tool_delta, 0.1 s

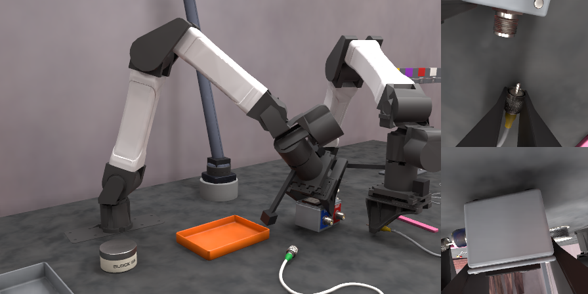R 207 300 838, 53 66 52, -70 0 71, 60. L 315 323 794, 0 100 -2, 73 1 68, 17. Camera 1141, 0 20 98, 100 0 0

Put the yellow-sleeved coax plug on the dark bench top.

R500500500500500500490 L502501503499501500490
